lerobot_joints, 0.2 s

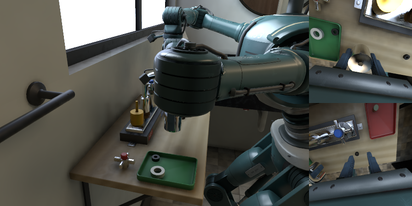R joints 104 28 -90 111 -75 92 -97, 377 -63 155, -1 0 -100, 1 -100 0, 36. L joints 96 50 -94 132 -87 88 -98, 327 161 79, 0 0 -100, 1 -100 0, 50. Torso joints 344. Base. Camera 229 762 392, 23 -89 -38, -97 -25 1
{"right_j1.pos": 104.5, "right_j2.pos": 28.2, "right_j3.pos": -90.0, "right_j4.pos": 111.1, "right_j5.pos": -75.2, "right_j6.pos": 91.9, "right_j7.pos": -97.1, "right_grip.pos": 32, "left_j1.pos": 95.5, "left_j2.pos": 50.0, "left_j3.pos": -94.0, "left_j4.pos": 131.6, "left_j5.pos": -87.0, "left_j6.pos": 87.9, "left_j7.pos": -98.2, "left_grip.pos": 46, "t1.pos": 343.5, "forward.pos": 0.0, "left.pos": 0.0, "turn_left.pos": 0.0}

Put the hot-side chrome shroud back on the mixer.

{"right_j1.pos": 101.2, "right_j2.pos": 26.2, "right_j3.pos": -93.6, "right_j4.pos": 116.8, "right_j5.pos": -79.9, "right_j6.pos": 86.7, "right_j7.pos": -90.4, "right_grip.pos": 32, "left_j1.pos": 100.2, "left_j2.pos": 47.6, "left_j3.pos": -90.6, "left_j4.pos": 124.5, "left_j5.pos": -80.1, "left_j6.pos": 92.1, "left_j7.pos": -102.6, "left_grip.pos": 37, "t1.pos": 343.7, "forward.pos": 0.2, "left.pos": 0.0, "turn_left.pos": 0.0}
